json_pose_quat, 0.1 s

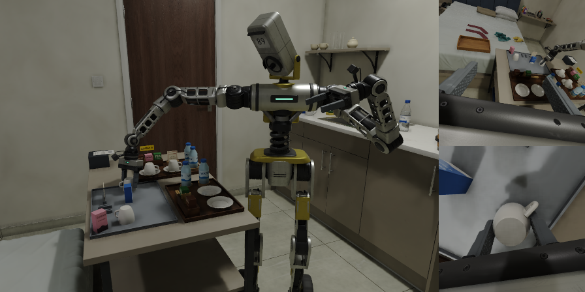R 218 -703 37, 20 -6 -98, -34 -94 -1, 56. L 427 83 445, 24 -93 -29, -96 -27 7, 110. Base. Camera 1488 -104 587, -96 -13 -26, -13 99 -1
{"right": {"position": [0.218, -0.703, 0.037], "rotation": [0.014, 0.980, -0.170, 0.103], "gripper": 0.056}, "left": {"position": [0.427, 0.083, 0.445], "rotation": [0.382, 0.654, -0.468, 0.455], "gripper": 0.110}, "base": [0.000, 0.000, 0.000]}

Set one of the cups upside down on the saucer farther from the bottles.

{"right": {"position": [0.222, -0.682, 0.067], "rotation": [0.018, 0.974, -0.204, 0.102], "gripper": 0.051}, "left": {"position": [0.426, 0.084, 0.446]}}
